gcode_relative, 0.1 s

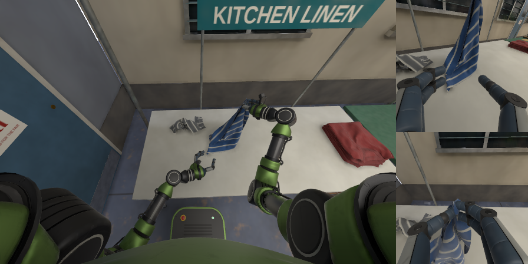R 680 -296 1152, 92 7 -39, 10 -99 7, 0, tips 0 -17 142, 12 -4 144, -12 -4 143. L 426 -58 959, 80 -53 -27, -55 -83 0, 60, tips 0 39 146, 12 -38 147, -12 -37 147. Base. Head 0 55. Camera 104 -1 1678, 57 0 -82, 0 -100 0

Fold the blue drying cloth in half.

T1 G91 G1 X-1.6 Y3.5 Z11.5 A-2.5 B-1.4 C2.5 S0.0
T2 G91 G1 X1.1 Y-3.1 Z2.4 A-0.5 B-0.8 C0.4 S60.1
